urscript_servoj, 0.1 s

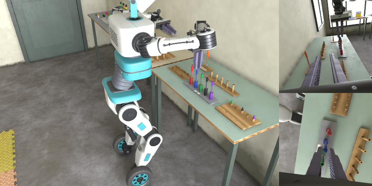R joints 110 45 -106 114 102 -83 148, 409 -178 162, 0 0 -100, 99 16 0, 20. L joints 68 83 -79 97 -14 63 -95, 448 250 243, 20 -95 -24, -98 -21 0, 26. Torso joints 335. Base. Camera -386 -1405 890, 26 80 -54, 94 -34 -4
servoj([1.9126, 0.7771, -1.8431, 1.9877, 1.7823, -1.4474, 2.5754]) # right
rq_move(216) # right
servoj([1.1881, 1.4463, -1.3791, 1.6855, -0.2519, 1.0955, -1.6531]) # left
rq_move(204) # left
set_torso([0.335])
set_base([0.000, 0.000, 0.0000])

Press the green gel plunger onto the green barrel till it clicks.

servoj([1.9555, 0.8025, -1.8072, 1.9627, 1.8331, -1.5094, 2.5323]) # right
servoj([1.1880, 1.4459, -1.3790, 1.6863, -0.2527, 1.0944, -1.6523]) # left
set_base([0.000, 0.000, -0.0001])
